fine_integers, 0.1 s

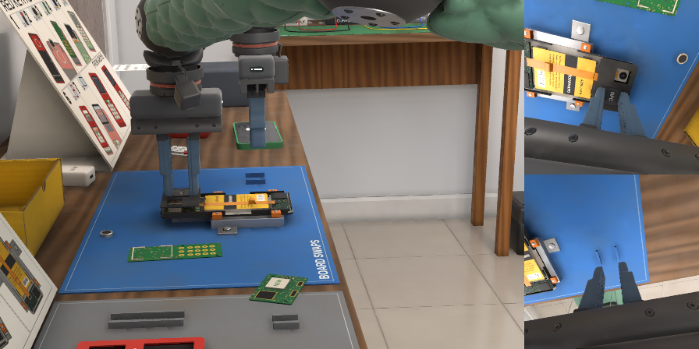R 575 -361 64, 0 0 -100, -16 -99 0, 22. L 700 -236 39, 0 0 -100, 99 -17 0, 21. Camera 798 806 364, -18 -94 -29, -98 20 -2
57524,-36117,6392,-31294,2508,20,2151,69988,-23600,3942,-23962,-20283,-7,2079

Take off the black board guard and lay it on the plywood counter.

57475,-35955,6440,-31290,2513,23,2151,70078,-23049,5443,-23578,-20701,-6,33
